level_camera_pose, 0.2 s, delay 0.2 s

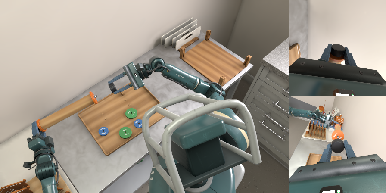R -152 836 650, -89 23 -40, -46 -57 68, 39. L -471 920 505, -40 8 91, -24 -97 -2, 39. Base. Camera 1148, -2 81 58, 100 2 0
R462709412411523460454443568039 L382730376460508591476403498039 B500500500

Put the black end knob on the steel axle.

R453712409411523460454443568027 L382730376460507592475403497027
